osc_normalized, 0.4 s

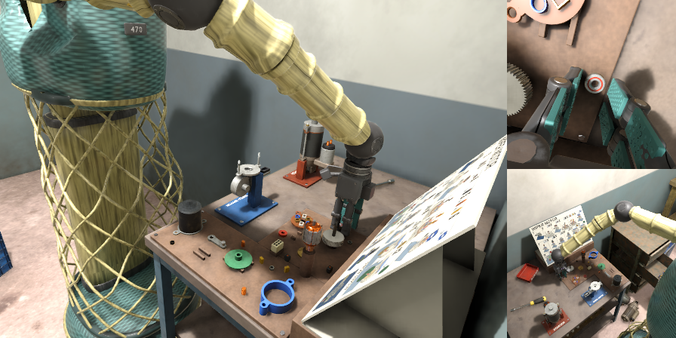R 755 222 20, 0 0 -100, 0 100 0, 33. Base. Camera 1003 -466 490, -57 69 -43, 75 66 6

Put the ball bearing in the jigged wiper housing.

[0.000, 0.001, -0.004, 0.000, 0.000, 0.000, 1.00, 0.000, 0.000, 0.000]
